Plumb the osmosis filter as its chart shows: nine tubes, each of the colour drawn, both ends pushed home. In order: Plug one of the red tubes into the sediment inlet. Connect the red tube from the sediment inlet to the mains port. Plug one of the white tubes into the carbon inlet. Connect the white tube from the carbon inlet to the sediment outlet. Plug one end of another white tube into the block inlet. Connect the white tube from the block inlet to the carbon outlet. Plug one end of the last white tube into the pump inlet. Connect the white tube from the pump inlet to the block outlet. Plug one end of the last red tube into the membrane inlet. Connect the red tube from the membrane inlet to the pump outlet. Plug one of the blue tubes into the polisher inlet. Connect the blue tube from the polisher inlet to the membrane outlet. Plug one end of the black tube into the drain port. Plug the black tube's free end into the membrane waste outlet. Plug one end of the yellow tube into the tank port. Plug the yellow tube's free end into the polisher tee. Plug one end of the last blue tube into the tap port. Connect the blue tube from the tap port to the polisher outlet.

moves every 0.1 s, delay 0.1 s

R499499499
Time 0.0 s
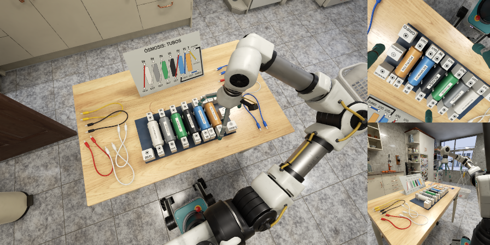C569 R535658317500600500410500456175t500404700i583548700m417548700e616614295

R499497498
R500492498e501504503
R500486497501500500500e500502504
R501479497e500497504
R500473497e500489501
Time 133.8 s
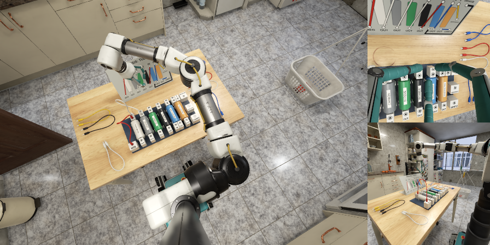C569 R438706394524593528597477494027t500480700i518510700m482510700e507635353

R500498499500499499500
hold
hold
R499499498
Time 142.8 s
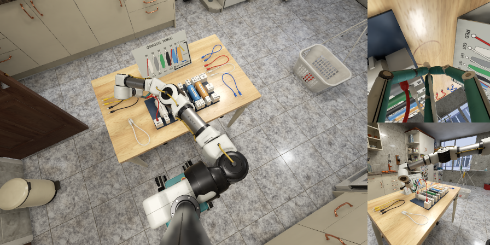C569 R443756412544573553520435574003t500493701i506504701m492505701e486665343

R501454496t500514495i485491494m514491494
R501457497499500500500m515491494
R501467496499500500500i485491493
R501475497t500516494i482489492m517490492
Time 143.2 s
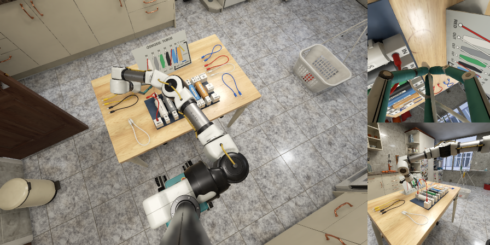C569 R443741411543574552520436574003t500493701i506504701m492505701e490655346

Rt500518493i480488491m519488491
R500492498t500519492i478487489m521487490
Rt500521491i476486488m523486489
Rt500522491i476485488m524486488
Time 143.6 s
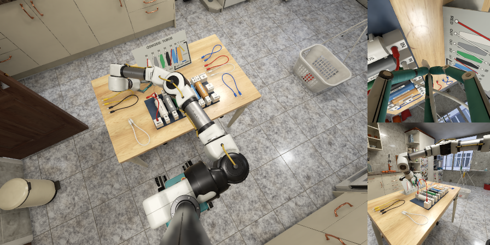C569 R443737411543574551520437575003t500493701i506504701m492505701e492651347

hold
hold
hold
R501488497498499500500
R503476494497498501500
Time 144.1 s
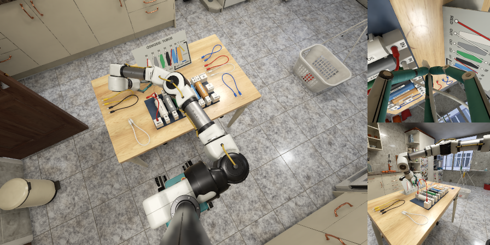C569 R443737411543574551520437575003t500493701i506504701m492505700e492651347

R506461490495497501500
R509454486493496502500
R513451480489494502500
R516453474487492503500
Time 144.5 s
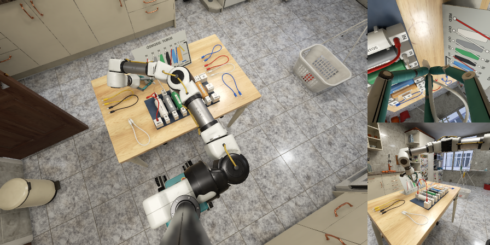C569 R445727408541577549518441578003t500493701i506504701m492505700e498643350

R521459466484490504500
R524467460483489505500
R528477455481488506500
R530486452480487507500
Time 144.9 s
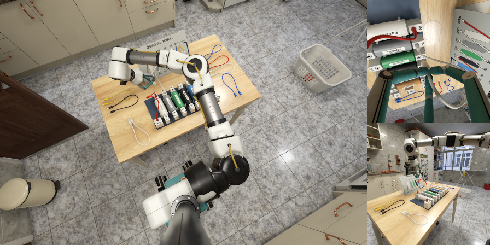C569 R450714398532586540512455589003t500493701i506504701m492505701e514633354

R531495451480486507500
R531501451481485508500
R529510452482486508500
R527519455483486509500
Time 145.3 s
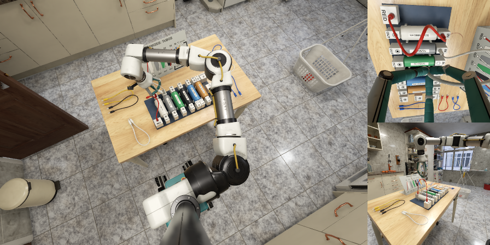C569 R459712381518595524499476597003t500493701i507504701m492505700e534632358

R524529461485487508500
R520538467486489508500
R515546475489491507500
R511550481492493505500
